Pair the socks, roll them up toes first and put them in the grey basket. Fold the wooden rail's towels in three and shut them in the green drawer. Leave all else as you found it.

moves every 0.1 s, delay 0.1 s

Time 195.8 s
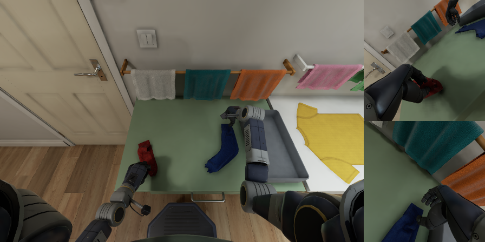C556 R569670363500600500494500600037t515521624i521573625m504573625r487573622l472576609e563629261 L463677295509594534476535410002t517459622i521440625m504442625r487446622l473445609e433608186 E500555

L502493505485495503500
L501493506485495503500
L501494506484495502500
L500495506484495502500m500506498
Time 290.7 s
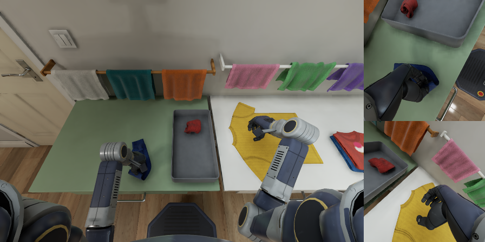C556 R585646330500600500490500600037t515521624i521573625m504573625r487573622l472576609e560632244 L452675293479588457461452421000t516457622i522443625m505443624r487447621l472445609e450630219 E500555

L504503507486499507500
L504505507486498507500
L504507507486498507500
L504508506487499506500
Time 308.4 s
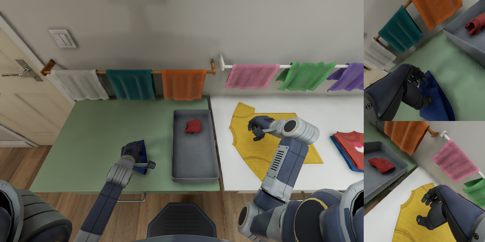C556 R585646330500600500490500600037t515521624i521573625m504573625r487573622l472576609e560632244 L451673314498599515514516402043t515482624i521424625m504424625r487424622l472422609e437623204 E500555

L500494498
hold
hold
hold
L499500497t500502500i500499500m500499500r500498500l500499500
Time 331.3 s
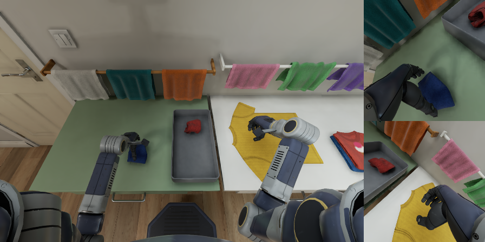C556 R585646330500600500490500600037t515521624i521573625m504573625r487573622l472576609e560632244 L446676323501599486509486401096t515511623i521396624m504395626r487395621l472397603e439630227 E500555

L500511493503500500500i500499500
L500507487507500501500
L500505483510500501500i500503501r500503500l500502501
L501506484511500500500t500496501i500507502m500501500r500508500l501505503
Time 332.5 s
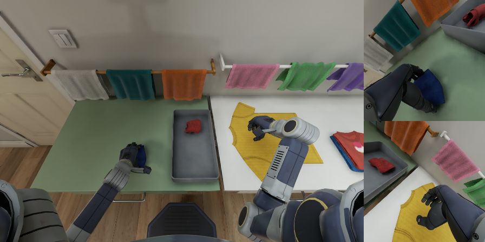C556 R585646330500600500490500600037t515521624i521573625m504573625r487573622l472576609e560632245 L447683314498598519509519402087t515504625i521404626m504400625r487404621l472404606e424620207 E500555

L500500495501500500500t500496500i500505500m500505500r500505500
L500500496502500500500t500496500i500505500m500505500l500503501
L500500496t500497500i500505500m500505500r500505500l500504502
L501500496501500500500t500497500i500504500m500505500
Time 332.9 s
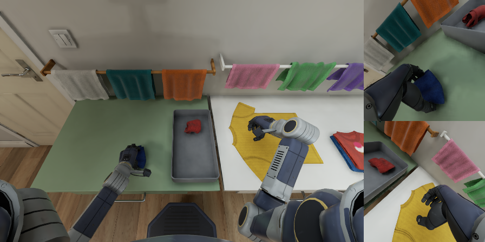C556 R585646330500600500490500600037t515521624i521573625m504573625r487573622l472576609e560632245 L447683313498598522509522403076t515499625i521409625m504407625r488409621l472407608e425619204 E500555

L500500497t500496500i500505500m500505500r500505500l500505501
L500500498501500500500m500505500
L500500498502500501500t500497500i500504500m500505500r500503500l500502500
Lt500497500m500505500
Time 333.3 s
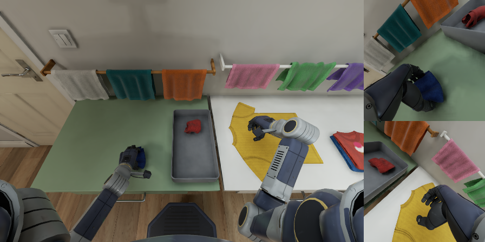C556 R585646330500600500490500600037t515521624i521573625m504573625r487573622l472576609e560632244 L447683312498597524508524403067t516496625i521415625m504413625r488415621l473416611e426619202 E500555

L500500498t499496500
L500500498r500501500
Lt500496500l499497498
Lt500495500i500504500m500502500r500507500l499503498
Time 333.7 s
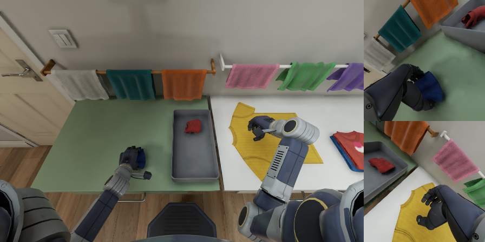C556 R585646330500600500490500600037t515521624i521573625m504573625r487573622l472576609e560632245 L447683312497597524509524403061t515492625i521416625m504416626r488416621l473417611e427618202 E500555

Lt501487499i500509499m500505499
Lt501483498i500511499m500507499r500506500l499504498
Lt500488498m500507499r500506500l500504499
Lt500495499i500505500m500506500r500508500l500507500
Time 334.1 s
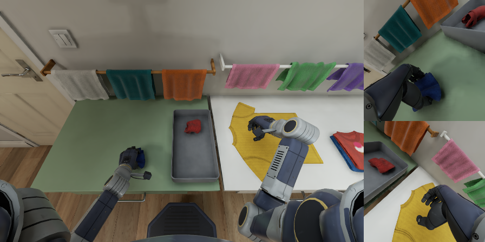C556 R585646330500600500490500600037t515521624i521573625m504573625r487573622l472576609e560632245 L447683312497597524509524403037t516477623i521427624m504423625r488424621l472422609e427618202 E500555

Lt500501500i500504500m500505500r500508500l500507500
Lt500502501m500504500r500506500l500506500
Lt500502501m500503500r500504500l500504500
Lr500503500l500503500
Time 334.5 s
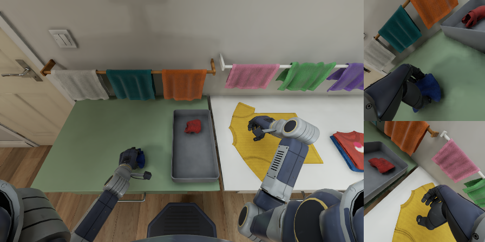C556 R585646330500600500490500600037t515521624i521573625m504573625r487573622l472576609e560632245 L447683312497597524509524403034t516478624i521430625m504428625r488431621l472429609e427618202 E500555

Lm500502500r500503500l500502500
Ll500502500
Lt500501500r500502500
hold
R497500500501498501500 Ll500501500
R494500500502495501500 Li500500501
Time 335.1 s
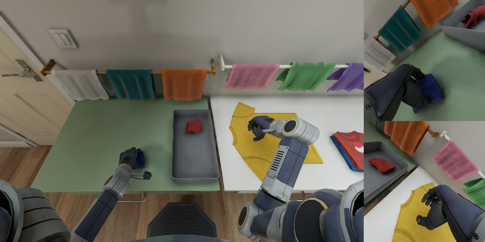C556 R584646330500600500490500599037t515521624i521573625m504573625r487573622l472576609e560632245 L447683312497597524509524403035t516480624i521430625m504429625r488435622l472433609e427618202 E500555

R491500501503493502500
R488501502504491503500
R485502502504489503500 Lr500501500
R484501502504488503500 Li500501500
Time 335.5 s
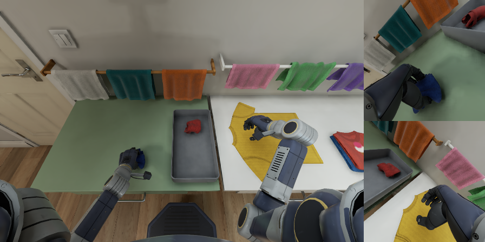C556 R580647331496600505478495597037t515521624i521573625m504573625r487573622l472576609e559632244 L447683312497597524509524403035t516480624i521430625m504429625r488435622l472433609e427618202 E500555

R484501503505488504500 Lm500501501
R484501503505488504500
R485502502505488503500 Lr500501500l500501500
R484501502505488503500 Lm500501500
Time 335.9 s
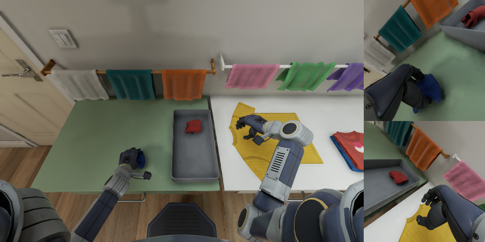C556 R571648333489599511459485590037t515521624i521573625m504573625r487573622l472576609e559632243 L447683312497597524509524403034t516480624i521431625m504430626r488435622l472434609e427618202 E500555

R484502502505488504500 Li500501500
R484502503505488504500 Lr500501500
R485501503504488504500
R485501503504488504500 Lt499499501m500501500
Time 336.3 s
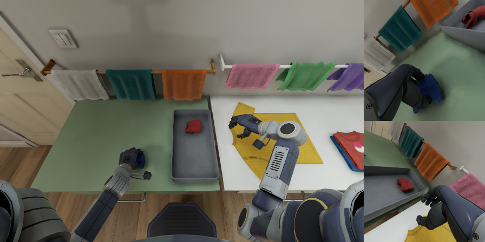C556 R565649334482597515446478581037t515521624i521573625m504573625r487573622l472576609e559632244 L447683312497597524509524403034t516480624i521432625m504430626r488436622l472434609e427618202 E500555

R484502503505488503500 Lr500501500l500501500
R484502503505488503500 Lt500498500i500501500r500502500
R484501503505488504500 Li500502500m500502500r500503500l500502500
R485501503505488504500 Lt500498500m500503500
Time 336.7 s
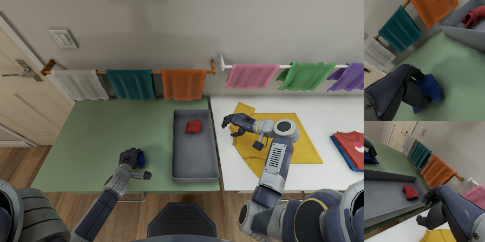C556 R557649336473595518432468566037t515521624i521573625m504573625r487573622l472576609e561632247 L447683312497597524509524403032t515479625i521432626m504431626r488437622l472435609e427618202 E500555

R485502503504488503500 Lt500498500
R484502503504488503500 Li500501500l501501500
R484502503505488504500 Lt500498500i500502500r500502499l501502500
R485502503505488504500 Lm500502500
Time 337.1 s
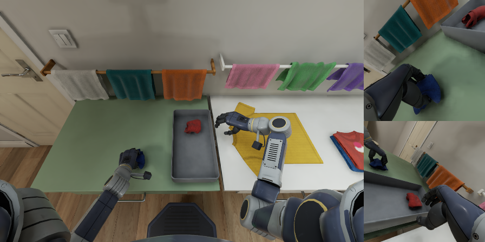C556 R549650338464592518423460550037t515521624i521573625m504573625r487573622l472576609e562631250 L447683312497597524509524403029t515478625i521434626m504433626r488438622l473437609e427618202 E500555

R486501503505489503500 Lt500498500
R486501503504489503500 Lt500497500i500502500r500502500l500501500
R489501502503491503500 Lm500502500r500502500
R492501501502494502500 Lm500502499r500502500l500502500
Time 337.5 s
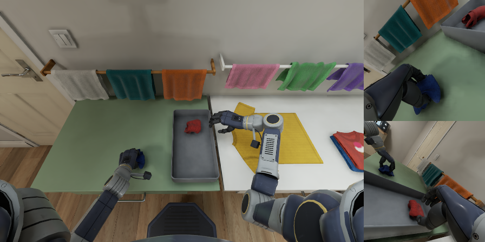C556 R543651340457589517418454534037t515521624i521573625m504573625r487573622l472576609e564630255 L447683312497597524509524403026t516476625i521435626m504435626r487440622l473439609e427618202 E500555

R496500500 Lt499497499i500502499m500503499r500503500
hold
R500499499500500500500 Li500502500l500501500
hold
hold
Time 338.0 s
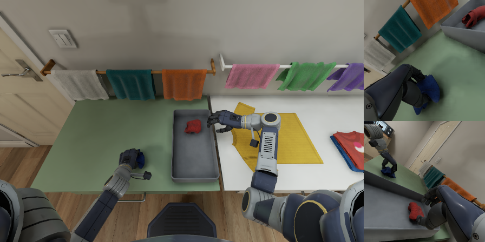C556 R542651340456588517418453532037t515521624i521573625m504573625r487573622l472576609e564630256 L447683312497597524509524403023t515474624i521437625m504436625r487442622l473441609e427618202 E500555

R500500499
Lr500500499l500499500
Lt500499500i500498500m500499500r500496500l500495500
Lt500502500i500494500m500494500r500491500l500491500
L500499499499500499500i500493500m500493500r500491500l500491500
Lt500505500i500491500m500491500r500488500l500489500
L501499499499500500500t500506500m500492500r500491500l500491500
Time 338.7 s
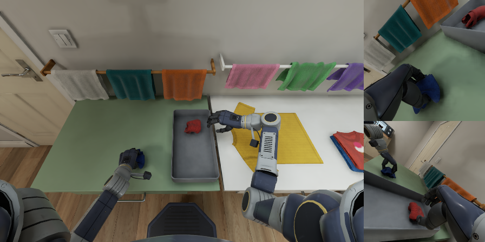C556 R542651340456588517418453532037t515521624i521573625m504573625r487573622l472576609e564630256 L447683312498597523509523403029t515476624i521432626m504431625r487435622l473433609e426618202 E500555

L500499499498500500500t500506500i500494500m500494500r500492500l500491500
Lt500505500i500495500m500496500r500494500l500494500
L500499499499500500500t500506500i500494500m500495500r500493500l500494500e493499504
L500499499498500500500t500505500i500495500l500495500e493499504
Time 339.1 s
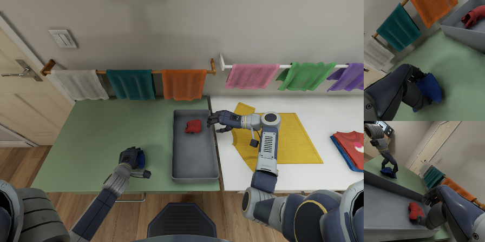C556 R542651340456588517418453532037t515521624i521573625m504573625r487573622l472576609e564630256 L447683311498598521509521403044t515482624i521424626m504423625r487424622l473422609e425618203 E500555

Lt500506500i500494500m500494500r500494500l500494500
L500498500499500500500t500505500i500495500m500495500r500495500l501497500
L501498500498500499500t500506500i500494500m500494500r500494500l500494500
L501497500497500499500t500506500i500495500m500495500r500495500l501497500
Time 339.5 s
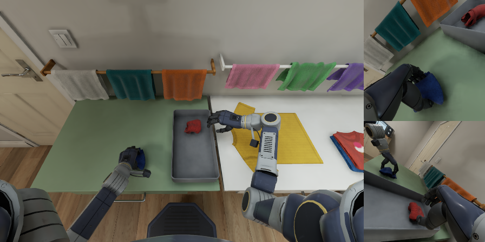C556 R542651340456588517418453532037t515521624i521573625m504573625r487573622l472576609e564630256 L447683311498598519509519402057t515489624i521417626m504417625r487416622l473415609e423618204 E500555

L499496500496500500500t500507500i500494500m500494500r500494500l500497499
L500494501496500500500t500506500i500494500m500495500r500494500l500496498
L500493503495500500500t500507500i500493500m500493500r500493500l499493498
L500491504494500500500r500495500
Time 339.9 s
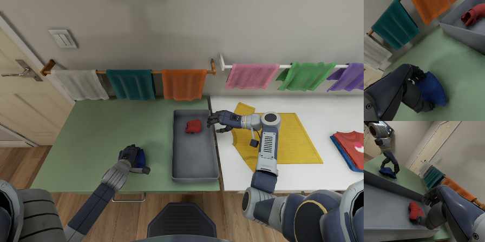C556 R542651340456588517418453532037t515521624i521573625m504573625r487573622l472576609e564630256 L447681312499599512509512401073t515497624i521409626m504409625r487408622l473412609e420619208 E500555

L500489504495500499500t500507500i500494499m500493500r500493500l499493497
L500488504495500499500m500495500l500493497
L499486505494500500500i500497500m500497500r500497500l500495498
L499484507493500500500e503508517
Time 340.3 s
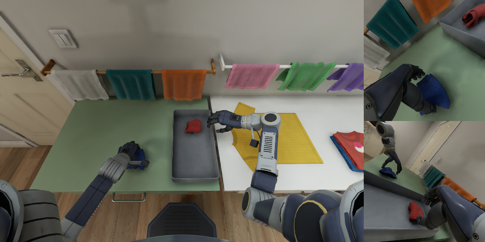C556 R542651340456588517418453532037t515521624i521573625m504573625r487573622l472576609e564630256 L447676314500600503509503400088t515505624i521402625m504402625r487401622l472402606e420621213 E500555

L500482510493500500500t500498500i500501500m500501500r500502500l500501500
L499483512493500500500
L498486513493500500500t500497500i500502500m501500500r500505500l500503501
L499493512493500499500t500491501i500504501m500503500
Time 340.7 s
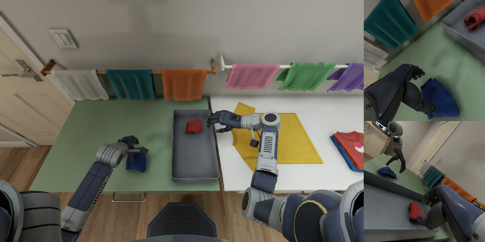C556 R542651340456588517418453532037t515521624i521573625m504573625r487573622l472576609e564630256 L446669317501600494509494401086t515504624i521403625m504402625r487402622l472402605e424625220 E500555

L499497513494500500500t500497500i500504500r500502500l500505503e532513523
L498498514495500500500t500496500i500504500m500505500r500504500e534511524
L500503507494500499500t500498499m500505500r500504500l500506502e526507520
L499506503493500500500t500497500i500504500m500505500r500504500e498501518
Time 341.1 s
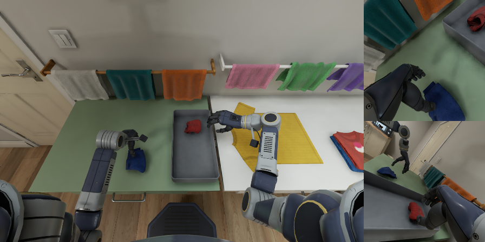C556 R542651340456588517418453532037t515521624i521573625m504573625r487573622l472576609e564630255 L446667323502599484508484402077t515498625i521407626m504405625r487406622l472407608e438631230 E500555

L499500509495500500500t500496500i500504500m500505500r500504500l500504501e467494522
L500497512498500499500t500496500i500504500m500505500r500504500e442484525
L498500505498499500500t500499500i500499500m500501500r500504500e441478520
L497502498498499500500t500491500i500505500m500502500e467485510
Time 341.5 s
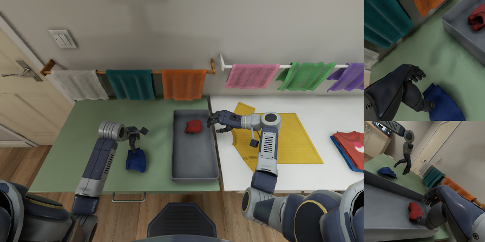C556 R542651340456588517418453532037t515521624i521573625m504573625r487573622l472576609e564630255 L446668327503597476508476403067t515494624i521411626m504412625r487412622l472412609e427628240 E500555

L499500498t500499500i500501500
Lt500496500i500501500m500502500
Lt500503500i500501500
Li500501500
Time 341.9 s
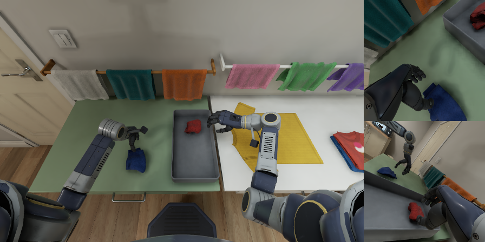C556 R542651340456588517418453532037t515521624i521573625m504573625r487573622l472576609e564630255 L445669326503597474509474404061t515490625i521413626m504414625r487414622l472412609e418624242 E500555

Lt500503500i500500499m500499500r500499500l500499500
L500499497t500502500i500499500
L501499495501500500500t500503500i500497500m500498500r500497500l500497499
L501499492502499500500t500503500m500498500
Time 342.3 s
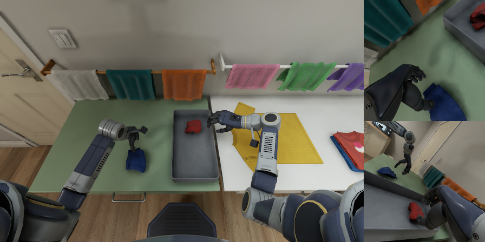C556 R542651340456588517418453532037t515521624i521573625m504573625r487573622l472576609e564630255 L445669326503597474509474404064t515493625i521413625m504413625r487413622l472411609e419625240 E500555

L500500490t500503500i500498500m500497500r500497500l500497499
L499501489501499501500t500504500i500497500m500496500r500496500l500497499
L499501488502498501500m500497500r500497500
L500502489t500504500i500496500m500496500r500496500l500497499
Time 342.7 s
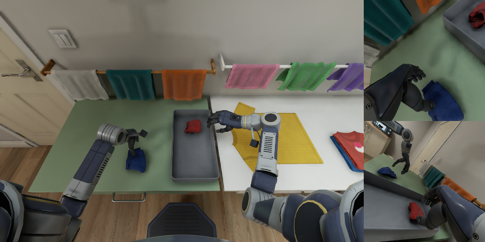C556 R542651340456588517418453532037t515521624i521573625m504573625r487573622l472576609e564630255 L445669322503597477510477403072t515497625i521410625m504409625r487409622l472407608e422626234 E500555

L500503490501498500500l500499500
L500503490501498500500t500505500i500495500m500495500r500495500l500496499
L500503491502499500500t500503500i500497500m500497500r500497500l500498499
L500504492502499501500t500505500i500495500m500495500r500495500l500496498
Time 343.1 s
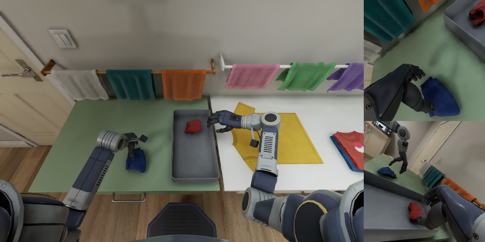C556 R542651340456588517418453532037t515521624i521573625m504573625r487573622l472576609e564630255 L445670319503598479513478403079t515500625i521406625m504406625r487405622l472405607e422626230 E500555

L500505492501498501500m500497500
L500505493501498500500t501505500i500495500m500495500r500495500l500494497
L500505494502498500500m500497500
L500508495500499500500t500503500i500497500m500496500r500496500l500495497
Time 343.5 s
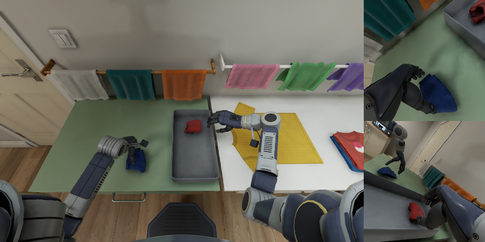C556 R542651340456588517418453532037t515521624i521573625m504573625r487573622l472576609e564630255 L445672316503598481516481403091t515506625i521400626m504401625r487400622l472403606e420624226 E500555

L500510496498500499500t500503499i500498499m500497500l499496498
L501513497497500499500t500503499i500498499m500497500r500497500l499495498
L501515497496500500500i500497499m500497500
L501513494501500501500m500498500
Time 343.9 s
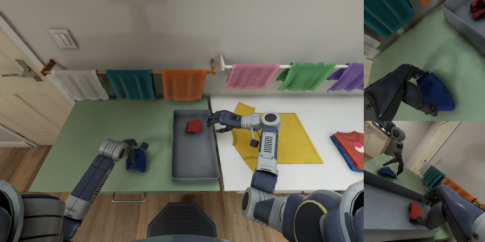C556 R542651340456588517418453532037t515521624i521573625m504573625r487573622l472576609e564630255 L446678314504598479516478404096t515510624i521400626m504396625r487395622l472398603e421625226 E500555

L501508489507500501500i500496499
L501506484511500501500
L502505484512500502500t500498501i500501501m500502500r500501500l500501501
L502506487512499502500m500503500r500503500l500502501
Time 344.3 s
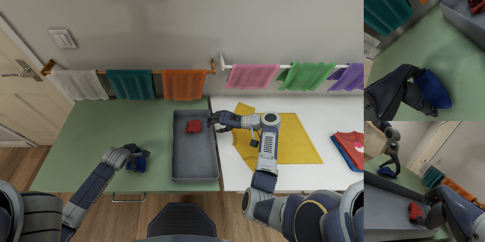C556 R542651340456588517418453532037t515521624i521573625m504573625r487573622l472576609e564630255 L446682310502599489517489402096t515511623i521395625m504395626r487395622l472396603e415619217 E500555

L502507491513500502500t500496501i500503501m500502500r500501500l500501501
L502505493510500501500t500498501r500506499l501504502
L502502495506500500500t500488502i500506501m500504500r500506499l501504502
L501500496503500501500t500475503i500513502m500508500
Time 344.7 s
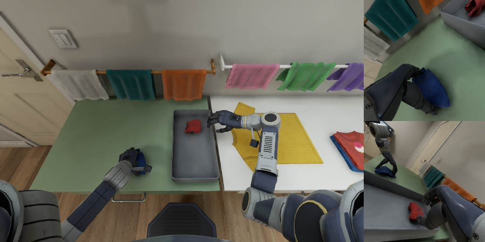C556 R542651340456588517418453532037t515521624i521573625m504573625r487573622l472576609e564630256 L447684307499600506517506402095t515508624i521399626m504397625r487400622l472400604e415617209 E500555

L500500496t501461502i499519503m500511501l500502501
L500499496501500500500t501468499i500513501m500509500r500501500
L500499497t501479497i500508499m500506500r500502500l500502501
L501500497501500500500t502477489i500525491m500527496r500507500l500506503
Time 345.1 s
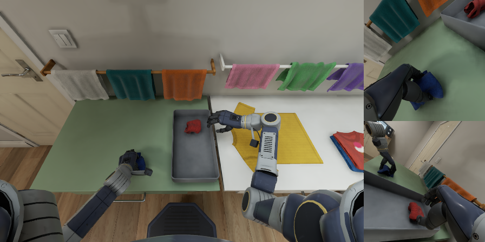C556 R542651340456588517418453532037t515521624i521573625m504573625r487573622l472576609e564630256 L447684306498600508517508402044t516473627i520420629m504408626r487403621l472402606e416616208 E500555

L501500498502500500500t502476488i500527492m500529497r500513500l500509503
L500499498t501488493i500515495m500520498r500509501l500506502
Lt499514503i500493501m500494502r500501501l500502500
Lt498534503i500478500m500479501r500494500l500498500
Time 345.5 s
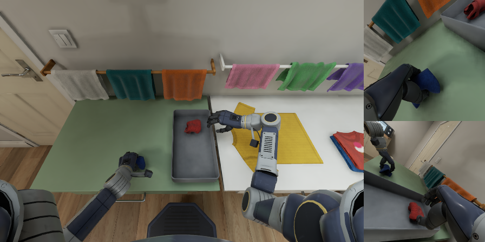C556 R542651340456588517418453532037t515521624i521573625m504573625r487573622l472576609e564630256 L447684305499599510517510402012t517460621i521434625m504432624r487414621l472411609e416616207 E500555

Lt498537502i500475500m500478500
Lt499529500i500481499l501499500
Lt500511499i500493499l500498499
Li500499500
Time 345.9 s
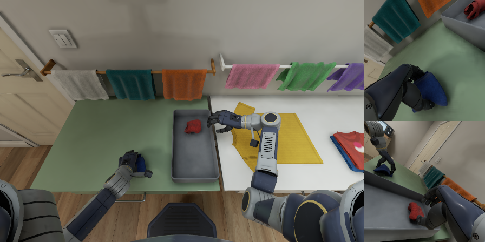C556 R542651340456588517418453532037t515521624i521573625m504573625r487573622l472576609e564630256 L447684305499599510517510402075t515499625i521408625m504409625r487408621l473408608e416616207 E500555

Lt500498500
Lt500499500
hold
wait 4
Le510503494
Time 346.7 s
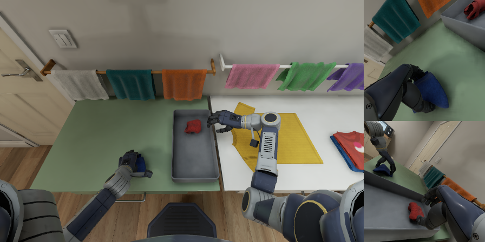C556 R542651340456588517418453532037t515521624i521573625m504573625r487573622l472576609e564630256 L447684305499599510517510402075t515498624i521408626m504408625r487408621l473410609e416616207 E500555

Le520506489
Le523506489
Le522505491
Le522505492
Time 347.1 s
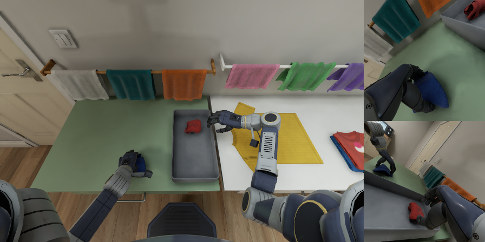C556 R542651340456588517418453532037t515521624i521573625m504573625r487573622l472576609e564630256 L447684305499599510517510402075t515498624i521408626m504408625r487408621l473410609e423617203 E500555

Le522505493
Le520504494
hold
hold
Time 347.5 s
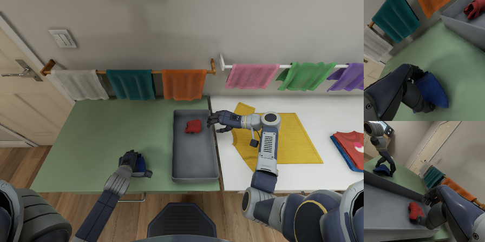C556 R542651340456588517418453532037t515521624i521573625m504573625r487573622l472576609e564630256 L447684305499599510517510402075t515498624i521408626m504408625r487408621l473410609e432619200 E500555

hold
hold
hold
L499499500498500500500t500501500i500499500m500499500r500498500l499495498
L499497500495500500500t500504500i500496500m500496500r500496500l499493498
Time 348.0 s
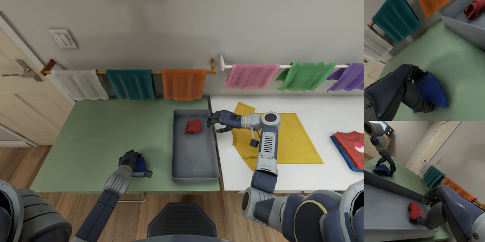C556 R542651340456588517418453532037t515521624i521573625m504573625r487573622l472576609e564630256 L447684305499600509517510402075t515498624i521408626m504408625r487408621l473410609e433619200 E500555

L500495500493500499500
L499495501490500499500t500503500i500497500r500497500l500495498
L499493502488500498500t500502500m500498500
L500492502487500498500t501500500m501500500l501500500
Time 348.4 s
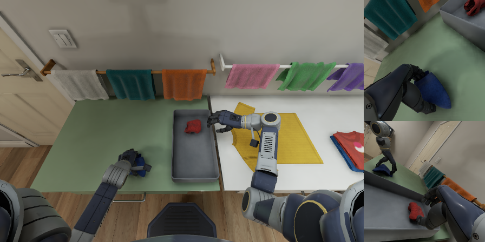C556 R542651340456588517418453532037t515521624i521573625m504573625r487573622l472576609e564630256 L447682305500600497517497402083t515502624i521404626m504404625r487404621l472403606e432621204 E500555

L499491503486500498500i500501500l500501500
L499490505486500498500t500499500i500499500m500501500r500502500l500502501
L499491507486500498500t500494501i500502500m500502500r500506500l500504502
L499493507486500498500t500496500i500503500m500504500r500504500l500503501
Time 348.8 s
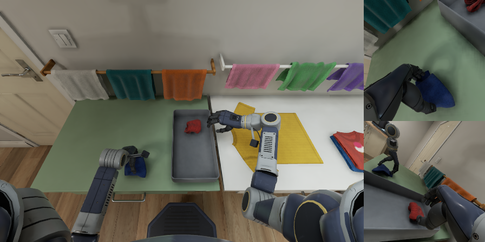C556 R542651340456588517418453532037t515521624i521573625m504573625r487573622l472576609e564630256 L446678307504597476517476404083t515502624i521404626m504405625r487405621l472404606e438627215 E500555

L500496506489500498500i500504500l500502501
L499499504493500499500t500496500i500501500r500503500l500502501
L499500503495500500500t500484500i500508500m500505500
L499500503496500500500t500495500i500504500m500505500r500505500l500503501
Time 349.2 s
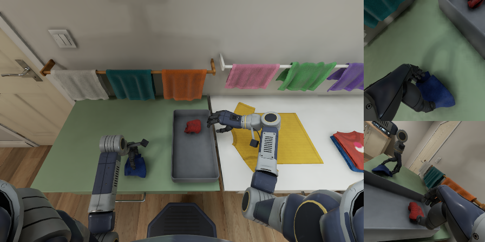C556 R542651340456588517418453532037t515521624i521573625m504573625r487573622l472576609e564630255 L446677309506592462516461409073t515496625i521407626m504408625r487409621l472407608e448632227 E500555

L499500504497500499500i500504500m500505501l500503501
L499500504496500499500t500499500m500501500r500505500l500505501
L499500504496499500500t500487499i500506500m500503500
L499500504496500500500t500496500i500504500m500505500r500505500l500504500
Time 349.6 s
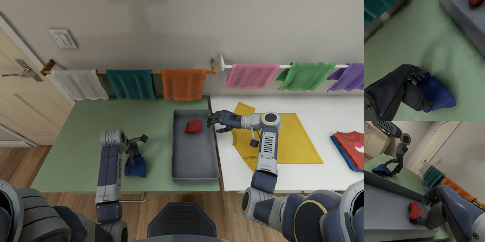C556 R542651340456588517418453532037t515521624i521573625m504573625r487573622l472576609e564630255 L446677311508589456515455412061t515489625i521413626m504413625r487415621l473413610e453632233 E500555

L499500503496500499500i500504500r500504500l500504500
L499500503496500499500t500501500i500504500m500505500r500505500
L499500503496500499500i500504500m500505500r500504500l500504500
L499500502496500500500t500497500i500504500m500505500r500505500
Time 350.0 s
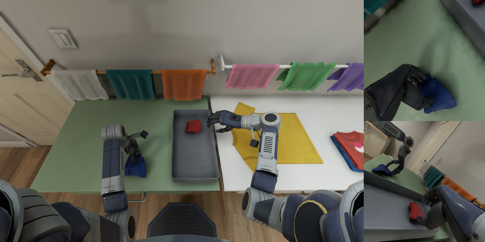C556 R542651340456588517418453532037t515521624i521573625m504573625r487573622l472576609e564630255 L445677312509586450515449415049t515484624i521420626m504420625r487421621l473418610e459632241 E500555

L500502502t500496500i500505500m500505500r500504500l500503500
L500504501i500505500m500505500r500505500l500503500
L499507500t500496500i500506500m500505500r500504500l500503500
L499510500501500500500t500496500i500506500m500505500r500505500l500503500
